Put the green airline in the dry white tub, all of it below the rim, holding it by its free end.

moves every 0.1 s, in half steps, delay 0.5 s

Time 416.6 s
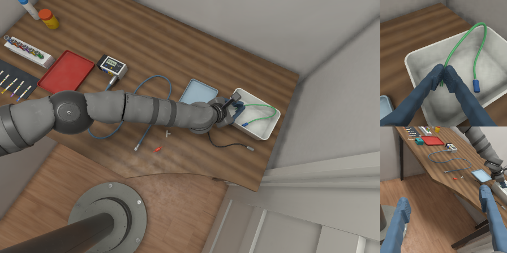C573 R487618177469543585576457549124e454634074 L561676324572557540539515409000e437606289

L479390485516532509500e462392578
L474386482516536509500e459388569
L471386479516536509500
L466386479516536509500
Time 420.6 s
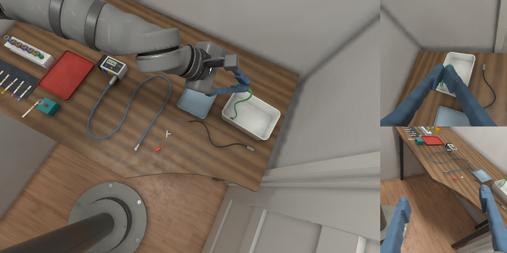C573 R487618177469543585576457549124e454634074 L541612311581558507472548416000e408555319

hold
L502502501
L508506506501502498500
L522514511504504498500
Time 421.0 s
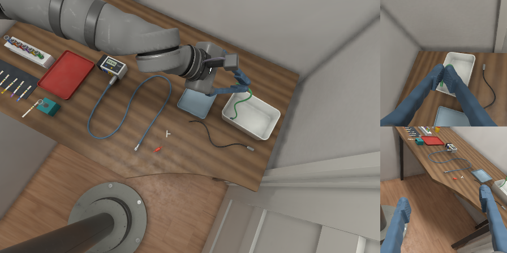C573 R487618177469543585576457549124e454634074 L541612311581558507472548416000e408555319

L541526519508508496500
L558538526512510494500
L571550528513510492500
L578554525514510490500
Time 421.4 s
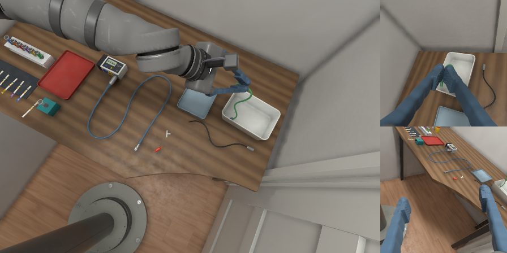C573 R487618177469543585576457549124e454634074 L542612311581558507472548416000e408556319

L575558511514510490500
L570558498514508490500
L560562484513506492500
L553564474509502494500
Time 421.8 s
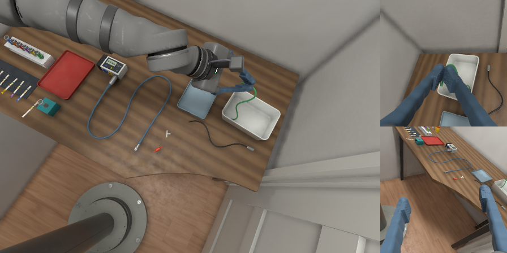C573 R487618177469543585576457549124e454634074 L547616314582557505470551419000e412560318

L542572471508498496500
L531580473504492498500
L520590482500488500500
L511598495496484499500
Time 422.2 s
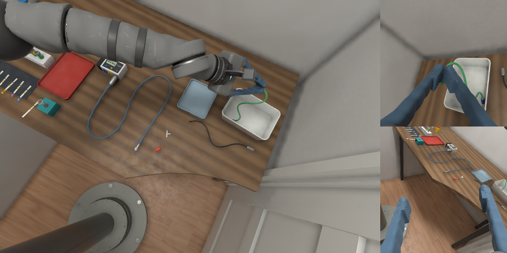C573 R487618177469543585576457549124e454634074 L561627316585552505468560426000e425575310

L502604511492480501500
L494606523489476502500
L486600537486472502500
L479592547485470504500
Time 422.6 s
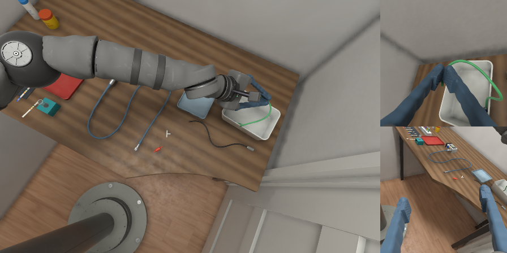C573 R487618177469543585576457549124e454634074 L568639311586550508470563428000e432584302

L475580553482468505500
L473570552482468505500
L475556549485472504500
L477544543488476504500
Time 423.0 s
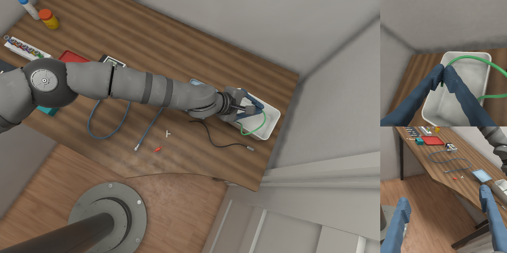C573 R487618177469543585576457549124e454634074 L568655312585551514477560423000e434593298

L483532532492482501500
L489520522494488501500
L494512513
hold
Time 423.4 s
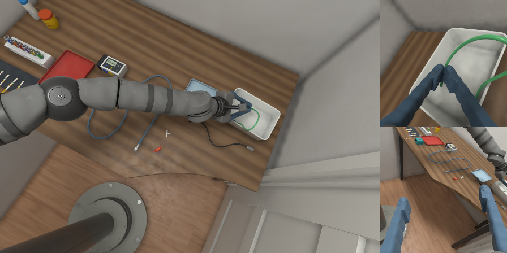C573 R487618177469543585576457549124e454634074 L564671321579556525492550414000e435604294

L499502502500498500500
hold
L500500500
hold
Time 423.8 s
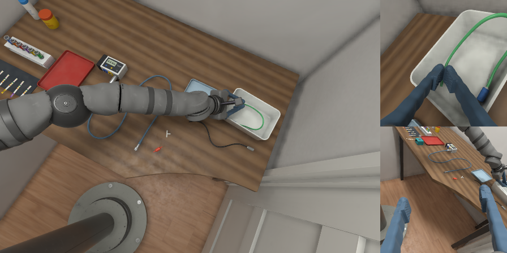C573 R487618177469543585576457549124e454634074 L561676327576558530500545411000e435607293

hold
hold
L500500500500500500510
L500500500500500500509
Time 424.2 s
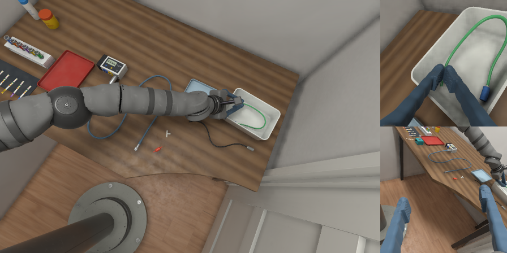C573 R487618177469543585576457549124e454634074 L560677327575558530501545411000e435607292

hold
hold
hold
hold
hold
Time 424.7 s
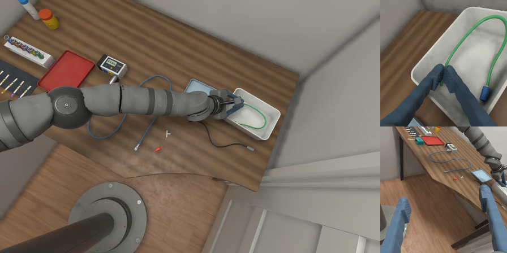C573 R487618177469543585576457549124e454634074 L560676327575558530501545411000e435607293

hold
hold
hold
L498494499
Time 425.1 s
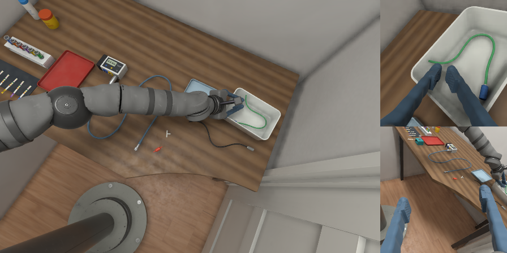C573 R487618177469543585576457549124e454634074 L560676327575558530501545411008e435607293

L492486497500500500506e493474524
L485466494
L472448488500500500522
L460422484497502500500
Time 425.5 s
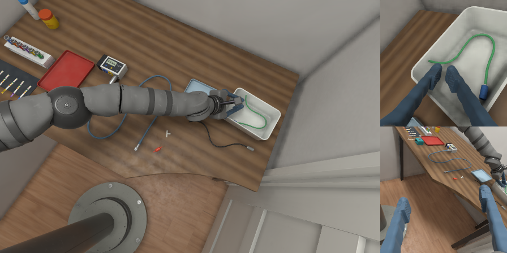C573 R487618177469543585576457549124e454634074 L560676327575558530501545411008e435607292

L451406480493504500535
L444392478487508498500
L442390474482510497514e428410579
L444394475480512498500e428418567
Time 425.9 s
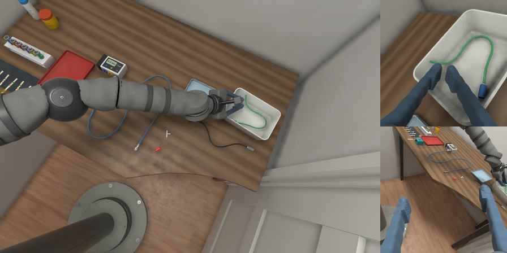C573 R487618177469543585576457549124e454634074 L558672326575558531501545411015e433601299

L451406475478514497500e433430553
L462428481478512497500
L476448486481512496500
L487470491487508498500
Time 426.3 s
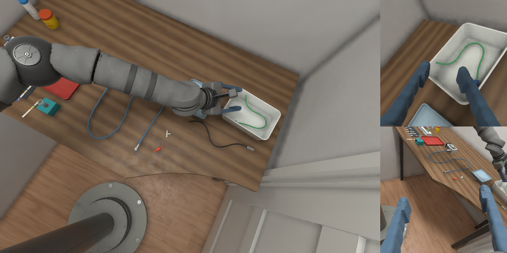C573 R487618177469542585576457549124e454634074 L551657323577558526500541409055e425590310

hold
hold
hold
hold
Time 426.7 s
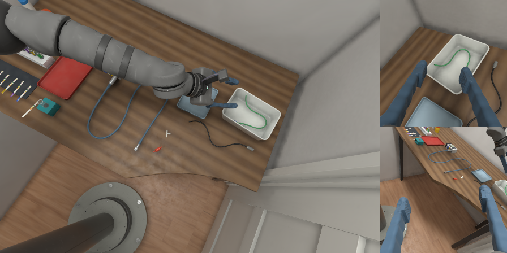C573 R487618177469542585576457549124e454634074 L542641320580559513494529405060e412577322

hold
hold
hold
hold
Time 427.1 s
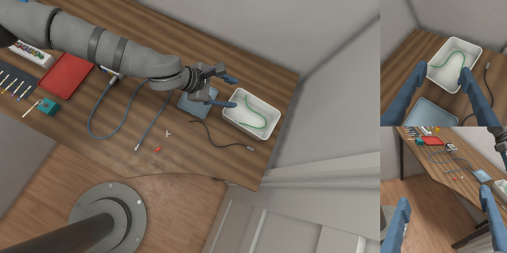C573 R487618177469543585576457549124e454634074 L542639319580559509492526404060e410576323

hold
hold
hold
hold
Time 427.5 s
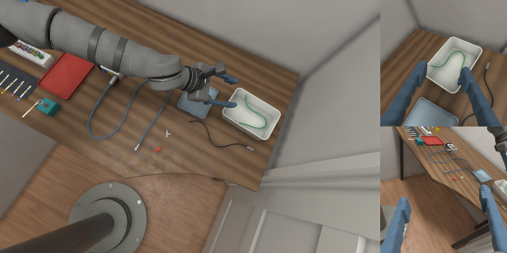C573 R487618177469543585576457549124e454634074 L542639319580559509492526404060e410576323

hold
hold
hold
hold
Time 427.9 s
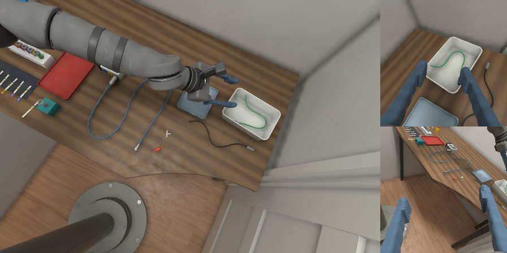C573 R487618177469543585576457549124e454634074 L542639319580559509492526404060e410576323

done
